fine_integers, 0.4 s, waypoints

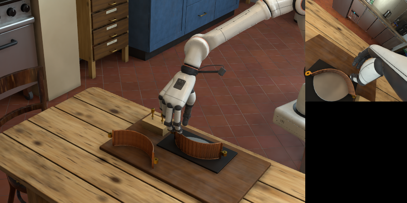R 663 -151 159, -9 -3 -100, 95 29 -9, 29, tips 21 41 177, 34 92 178, 9 92 178, -14 57 94, -30 55 84. Base. Camera 1566 888 1055, -51 -69 -50, -81 58 3
66349,-15119,15940,-18376,-24775,1168,2944,2138,4103,17698,3369,9189,17811,860,9165,17763,-1386,5663,9396,-3000,5534,8443,0,0,0

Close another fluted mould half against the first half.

75975,-25820,13395,-20514,-25777,-3774,2950,2145,4149,17701,3368,9130,17811,857,9142,17800,-1393,5658,9359,-2967,5529,8424,3,-6,1
